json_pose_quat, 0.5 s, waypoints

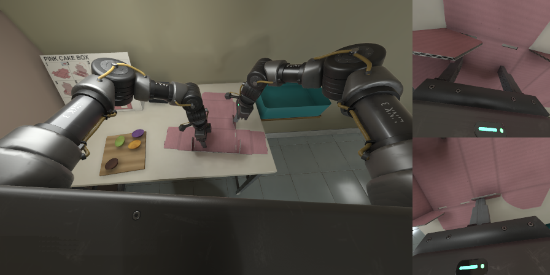R 586 -129 65, 0 16 -99, 100 -2 -1, 0. L 493 29 16, 0 -17 -99, 100 -1 0, 80. Base. Head 3 60. Camera 112 4 684, 50 2 -87, 5 -100 0
{"right": {"position": [0.586, -0.129, 0.065], "rotation": [0.057, -0.712, -0.697, -0.054], "gripper": 0.000}, "left": {"position": [0.493, 0.029, 0.016], "rotation": [0.059, 0.708, 0.701, -0.059], "gripper": 0.080}, "base": [0.000, 0.000, 0.000], "head": [0.050, 1.049]}

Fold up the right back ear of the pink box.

{"right": {"position": [0.597, -0.174, 0.057], "rotation": [0.018, -0.716, -0.698, 0.018], "gripper": 0.081}, "left": {"position": [0.493, 0.027, 0.003], "rotation": [0.061, 0.711, 0.697, -0.062]}}
